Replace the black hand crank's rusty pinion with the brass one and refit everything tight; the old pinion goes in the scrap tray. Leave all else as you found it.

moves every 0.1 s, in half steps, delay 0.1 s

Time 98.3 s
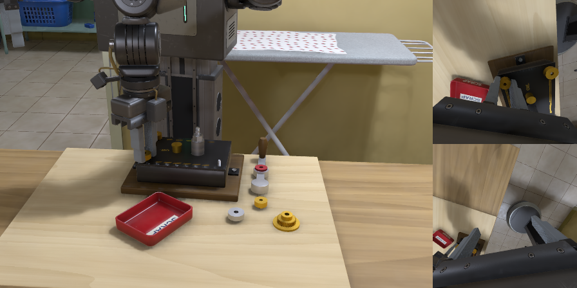C527 R394567497500600499451501587110e357479548 L466611450500600500547500589021e519522473

L498500501500384500500
L498500501500384500500e498498501
L498500500500386500500e500496502
L498500500500386500500e500494502
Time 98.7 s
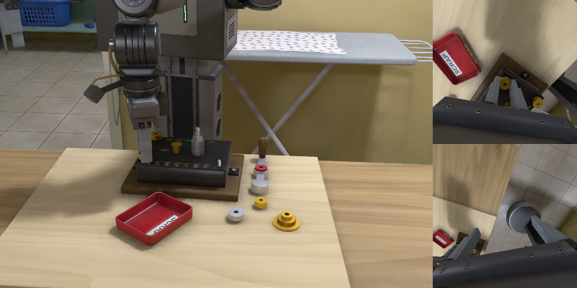C527 R394567497500600499451501587110e357479549 L466611451500600500464500593021e519522473

L498500500500386500500
L498500500500394500500e505510497
L500500500500434500500
L500500500500474500500
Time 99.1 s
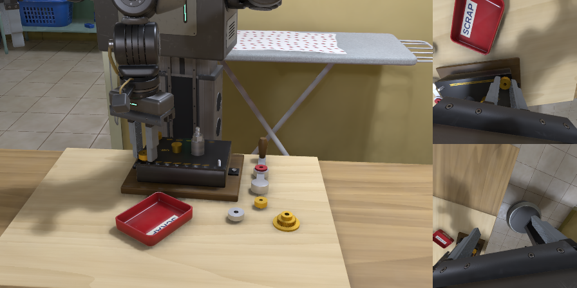C527 R394567497500600499452501587110e357479549 L465611451500600500407500537021e519523473

hold
hold
L500500500500500500510
L500500500500500500509
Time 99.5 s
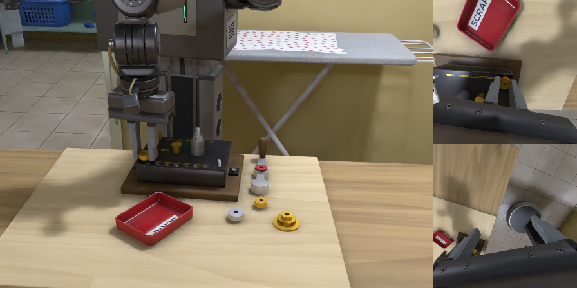C527 R394567497500600499452501587110e357479549 L465611451500600500404500526021e519523473

hold
hold
L500500500500508500500
L500500500500546500500
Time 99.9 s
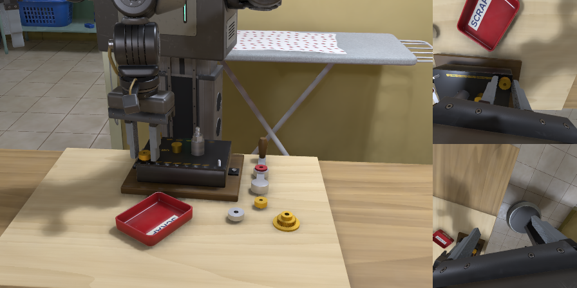C527 R394567497500600499452501587110e357479549 L465611451500600500404500526030e519523473

L500498500500586500500
L500498500500606500500e494474509
L500500500500608500500
L500500500500608500500
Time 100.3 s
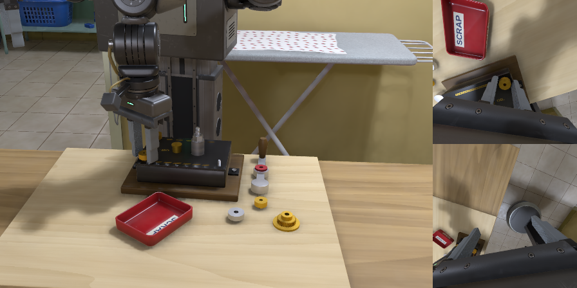C527 R394567497500600499452501587110e357479549 L465611451500600500430500571030e518520474

L500500500500610500500
L500498500500610500500e491474510
L500500500500608500500
L500498502500608500500
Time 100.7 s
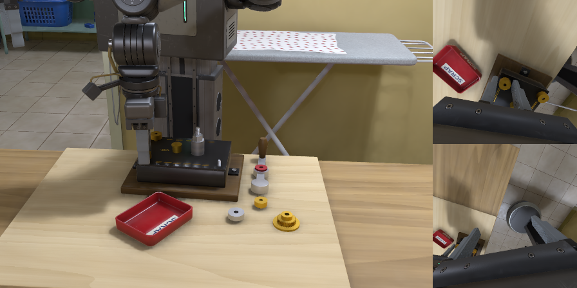C527 R394567497500600499452501587110e357479549 L465611450500600500504500600030e517516475

L500500500500602500470e499494504
L500498498500566500500
L502500500
hold
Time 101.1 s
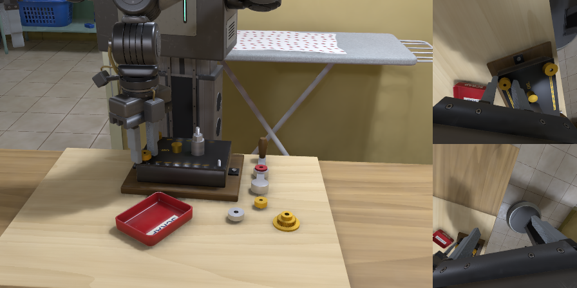C527 R394567497500600499452501587110e357480549 L465611450500600500566500575025e516514476

L500500500500492500500
L500500500500454500500
L500500500500414500500
L500500500500394500500
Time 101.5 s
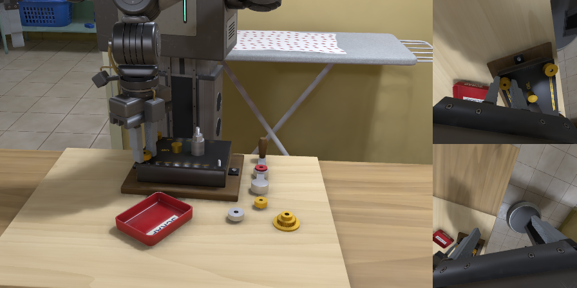C527 R394567497500600499452501587110e357480549 L465611451500600500556500583023e516515476

L500500500500392500500e510520492
L500498500500390500500
L500496500500390500500
L500496500500390500500e510516494
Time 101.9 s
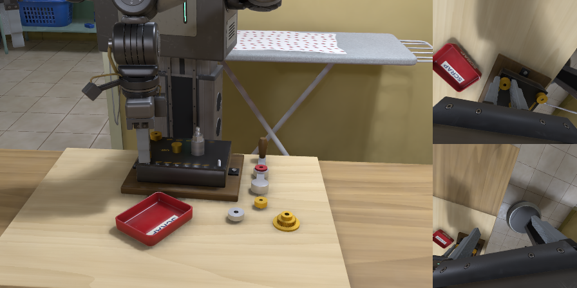C527 R394567497500600499452501587110e357480549 L465611450500600500480500598023e518519474

L500494500500390500500e502496500
L500494502500390500500
L500494502500398500500
L500494502500436500500
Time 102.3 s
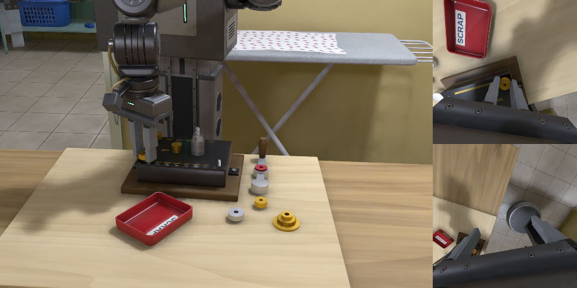C527 R394567497500600499452501587110e357479549 L465611450500600500415500552023e519522473

hold
hold
L500494502500500500500
hold
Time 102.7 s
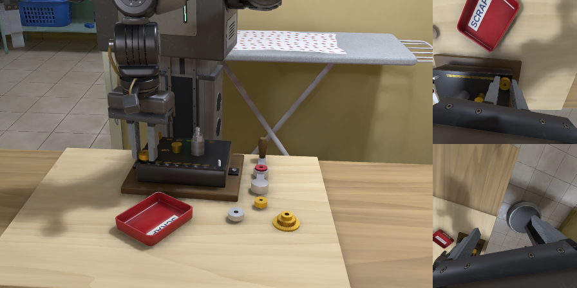C527 R394567497500600499452501587110e357479549 L465611450500600500404500527023e520524472

L500496502
L500498502500500500510e500494502
L500500502500500500507e500494502
hold
hold
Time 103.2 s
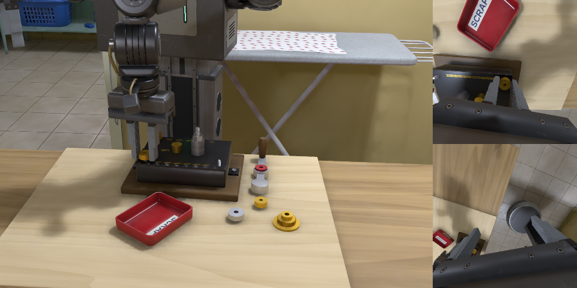C527 R394567497500600499452501587110e357479549 L465611450500600500404500526031e519523473

L502500500500508500500
L502500500500544500500
L500500500500584500500
L500500500500604500500e490478508
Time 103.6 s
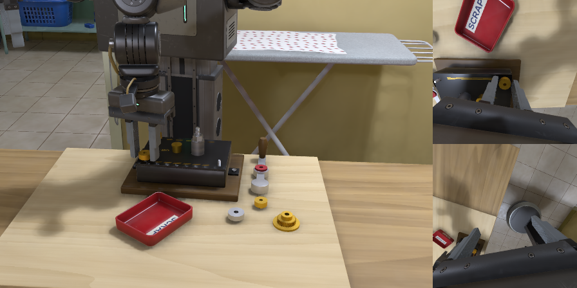C527 R394567497500600499452501587110e357479549 L465611451500600500408500539030e520523473

L500500500500608500500
L500500500500608500500
L500500500500608500500e489476510
L500498500500608500500
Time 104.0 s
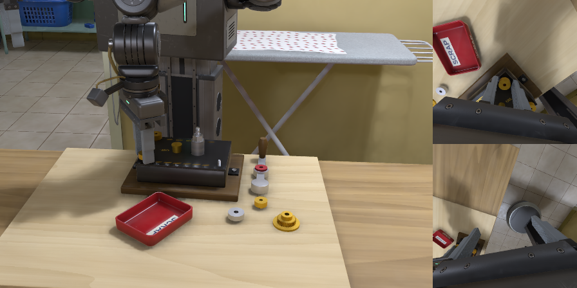C527 R394567497500600499452501587110e357480549 L465611451500600500463500593030e518518474

L501498502500608500500
L500500502500608500500
L500500500500598500470e497492503
L500500498500562500500
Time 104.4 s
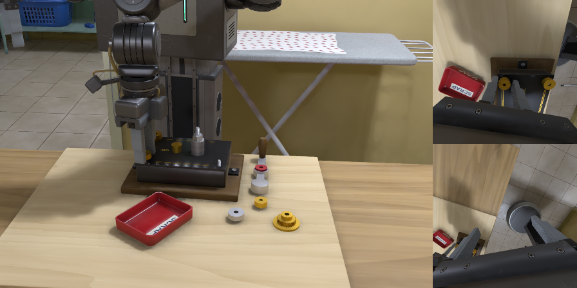C527 R394567497500600499452501587110e357480549 L465611451500600500541500591030e515514476

L500500498500524502500
hold
L502500500500492500500
L502500500500454500500
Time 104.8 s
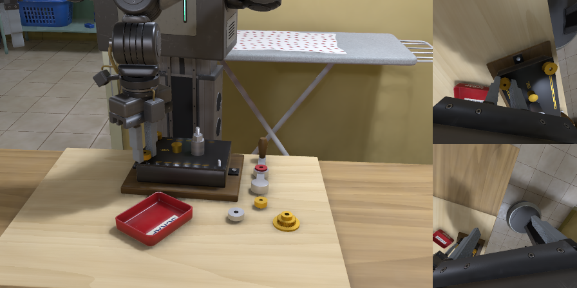C527 R394567497500600499452501587110e357479549 L465611451500600500565500576021e516513476

L502500500500414500500
L500500500500396500500
L500500500500394500500e506518493
L500498500500394500500
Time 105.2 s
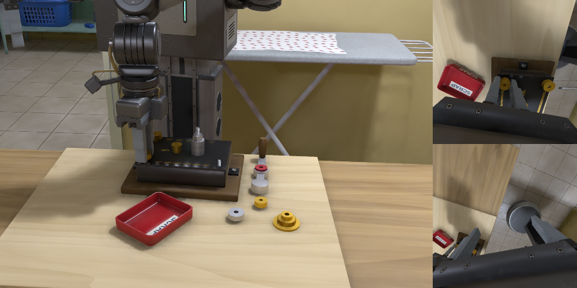C527 R394567497500600499452501587110e357479549 L465611451500600500518500598021e518517475

L500498500500392500500
L502496500500392500500
L502496500500392500500e500504498
L500498502500394500500e498496501
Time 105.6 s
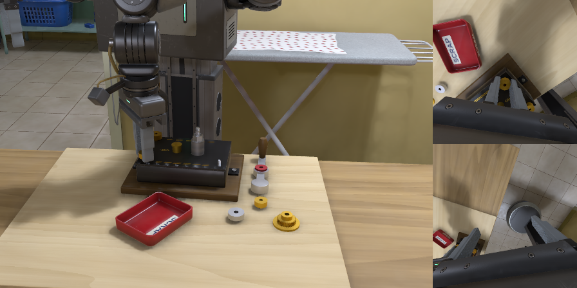C527 R394567497500600499452501587110e357480549 L465610450500600500442500581021e519522473

L500496502500400500500
L500498502500436500500
L500498500502476500500
hold
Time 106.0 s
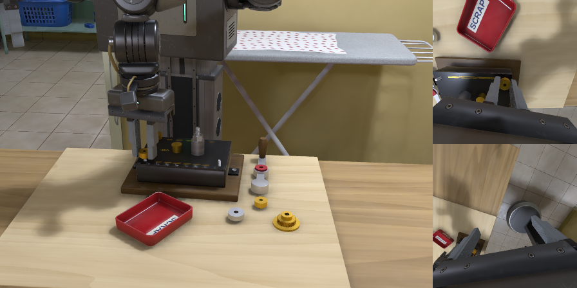C527 R394567497500600499452501587110e357480549 L465610450500600500404500528021e520522473

L500500502
L501498502
L502486500
L500472500
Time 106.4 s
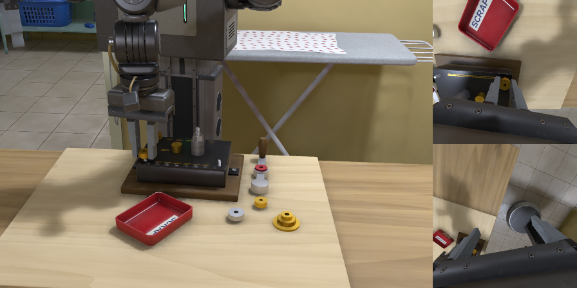C527 R394567497500600499452501587110e357480549 L465610450500600500404500526021e520523473

L498458500
L497454495500506500500e491460514
L491470484500524500500e480466514
L488492473500544500500e471484510
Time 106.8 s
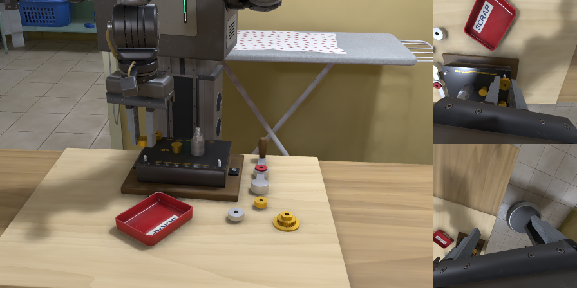C527 R394567497500600499452501587110e357479549 L465602450500600500404500528021e519517475

L486508470500572500500e468494507
L486512470498598500500e465492508
L488516473498610500500e465494508
L487516474500612500500
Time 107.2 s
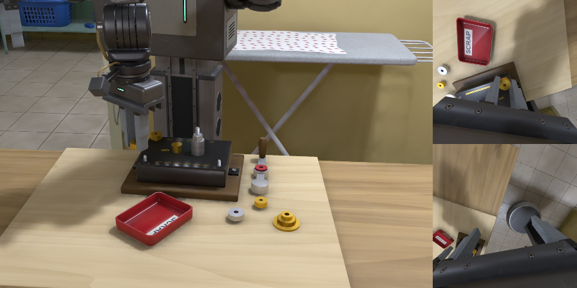C527 R394567497500600499452501587110e357479549 L462602444500600500430500571021e512514477

L487518474500614500500e473512502
L490520473500614502500e479524495
L491524475500612502500e481530494
L491526477498614500500e479530495
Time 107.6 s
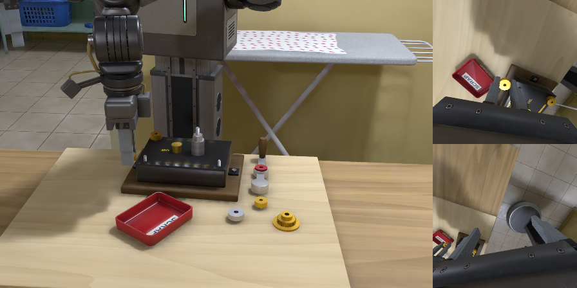C527 R394567497500600499452501587110e357479549 L460606438500600500506500600021e506517477

L490526481498614500500e479530495
L492526482500610500500e482530496
L493530486500592500500e484530496
L494532488500570502500e491534494
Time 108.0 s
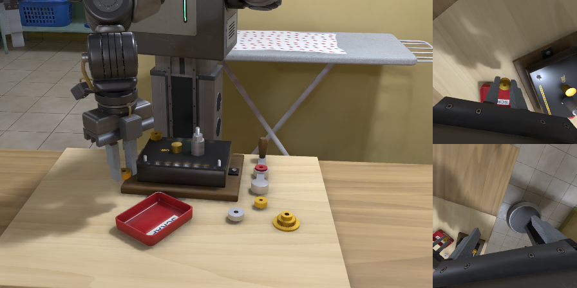C527 R394567497500600499451501587110e357479548 L458612434500600500578500562021e501523476

L497538493500540502500
L501542496498518500500
L500538500
L498530501
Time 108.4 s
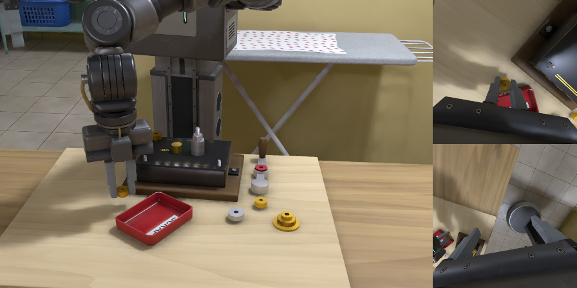C527 R394567497500600499452501587110e357480549 L457620432500600500595500532021e500530475

L500518502
L500510500
hold
L500502500502500500512
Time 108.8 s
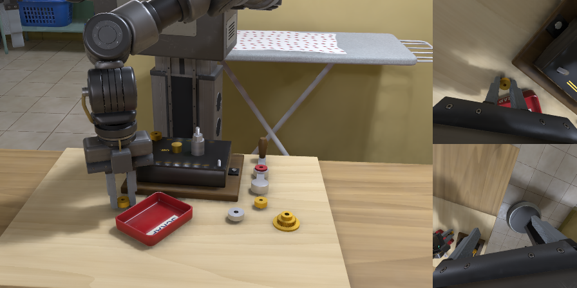C527 R394567497500600499452501587110e357480549 L457625432500600499595500531021e499533474

hold
L500498500500500500500
hold
hold
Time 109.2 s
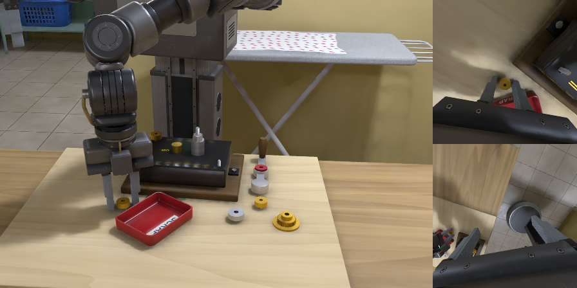C527 R394567497500600499452501587110e357480549 L457625432500600500595500531033e499534474

L501500502
hold
L500500500
hold
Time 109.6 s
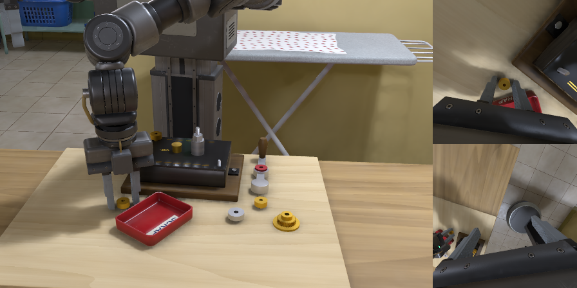C527 R394567497500600499452501587110e357480549 L457625432500600500595500532033e499534474

L500498500
L500488500
L500472500
L500448502
L501430502
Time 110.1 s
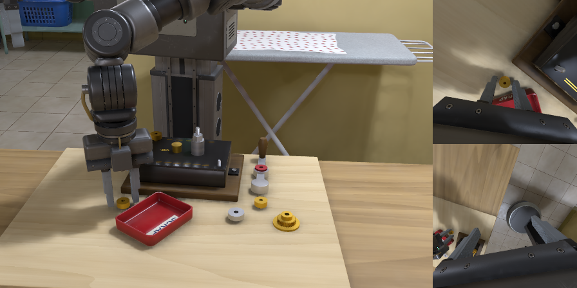C527 R394567497500600499452501587110e357480549 L457623432500600500595500532033e499532474

L504434509500506500500
L506448518500518500500
L508462527500544500500
L509470533500570500500
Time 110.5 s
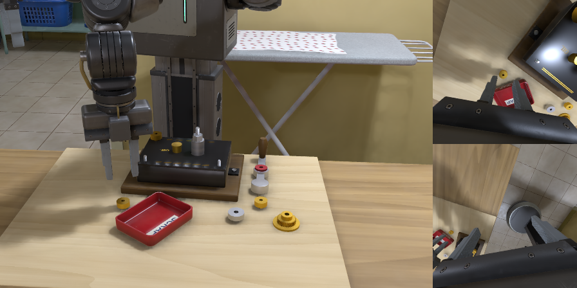C527 R394567497500600499452501587110e357480549 L458609434500600500597500526033e502522476

L509476539500592500500
L511480542500606500500e529460509
L512486544502612500500e527466508
L513488542502612500500e528476504
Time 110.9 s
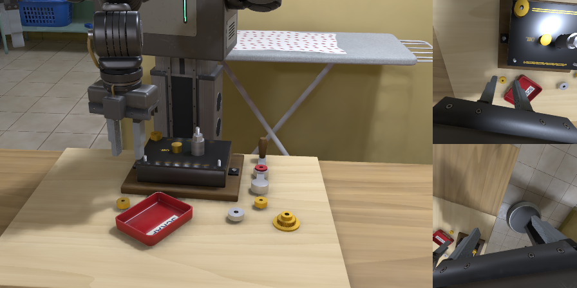C527 R394567497500600499452501587110e357480549 L460604442500600499593500462033e508513478

L513490542500614500500e525474508
L512494544500614500500e523476507
L512494546500612500500e521480507
L512496546500612500500
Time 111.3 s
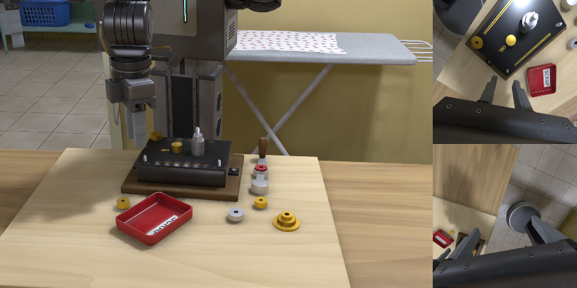C527 R394567497500600499452501587110e357480549 L462602451500600500534500406033e514507480

L512498544500612500500e517480508
L512500544502612499500e516488504
L512500544502614499500
L512504544500612500500
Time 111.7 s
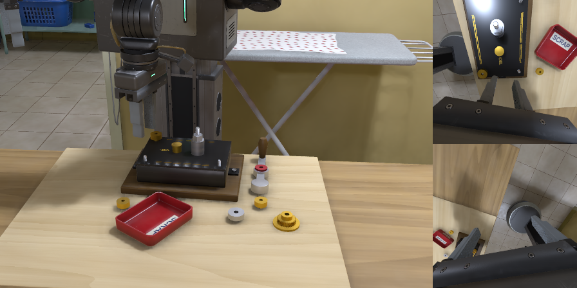C527 R394567497500600499452501587110e357479549 L465602461500600500452500412033e517503481

L512508544500606500500
L513510542500598500500
L509514533502574500500
L505516522502544500500
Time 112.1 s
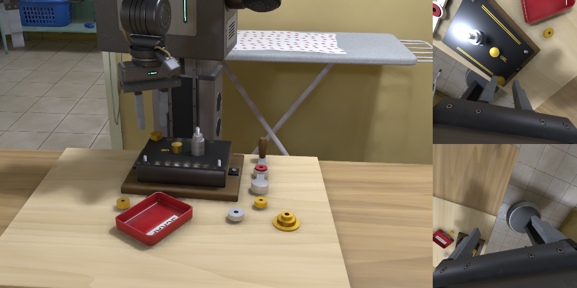C527 R394567497500600499452501587110e357479549 L467603470500600500404500472033e519499483

L502512509500520500500
L501504502
hold
hold
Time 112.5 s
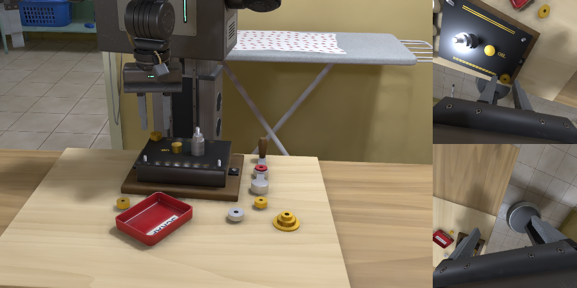C527 R394567497500600499452501587110e357479549 L468605473500600500400500493033e519499483

L500506500500506500500
L500514500500516500500
L498520500500526500500e488504499
L500522500500534500500
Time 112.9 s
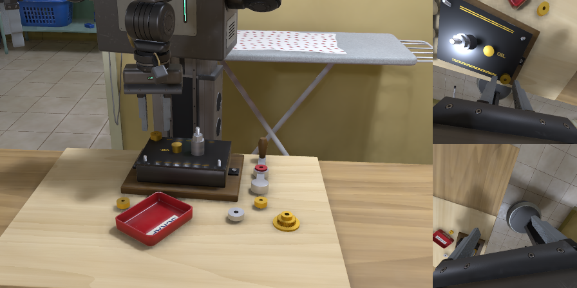C527 R394567497500600499452501587110e357479549 L468607473500600500400500498033e519500483

L500518500500530500500
L500516502500520500467
L500510500
L500502500500502500500
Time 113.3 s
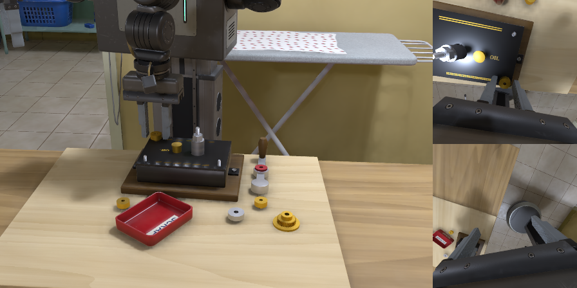C527 R394567497500600499452501587110e357480549 L468611473500600500402500517033e516502482

hold
hold
hold
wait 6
L500498502500454500500
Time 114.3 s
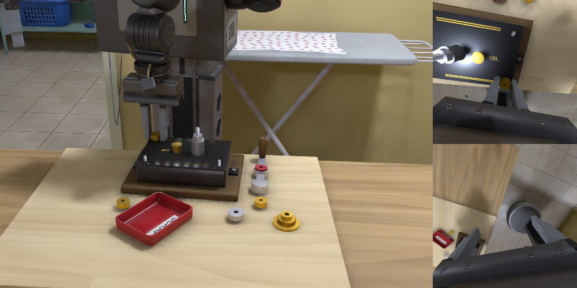C527 R394567497500600499452501587110e357480549 L468611473500600500402500520023e516502482

L500498502500406500500
L498498501500388500500e521530480
L498498501500386500500
L498498501500386500500
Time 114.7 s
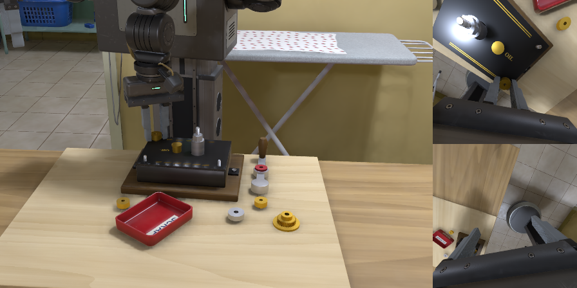C527 R394567497500600499452501587110e357479549 L468611473500600500410500456023e519505480

L498498501500386500500
L498496501500388500500
L498496501500388500500
L498496501500386500500e508512494
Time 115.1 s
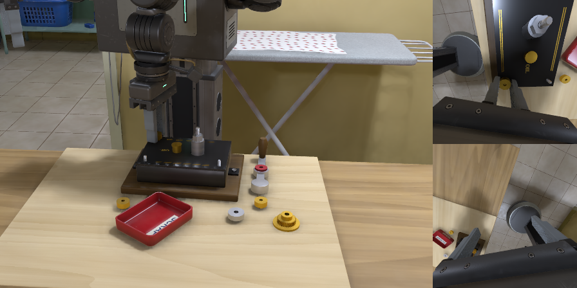C527 R394567497500600499452501587110e357479549 L468611473500600500473500404023e521510477

L498498501500384500500
L498498501500386500500
L498496500500386500500e507512496
L498498500500388500500
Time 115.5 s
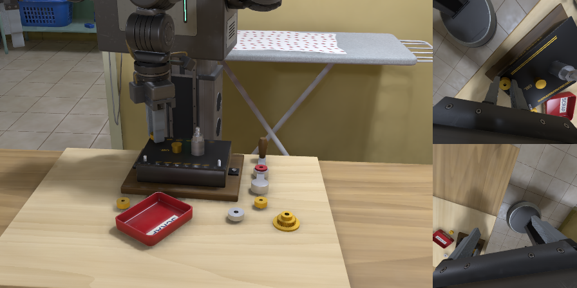C527 R394567497500600499452501587110e357479549 L468611473500600500555500416023e523514476

L498498500500386500500
L500498500500386500500e503508497
L500498500500386500500e500498500
L500496500500386500500
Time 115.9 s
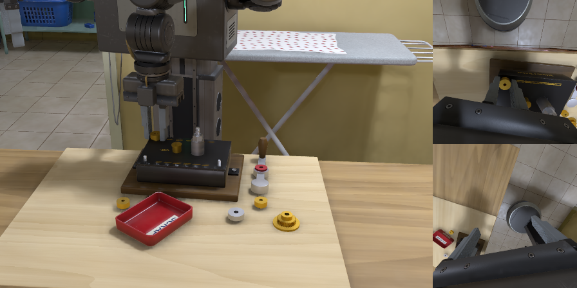C527 R394567497500600499452501587110e357480549 L468611473500600500599500485023e524517475

L500496500500386500500
L500496500500386500500e503510497
L500498500500386500500
L500498500500388500500
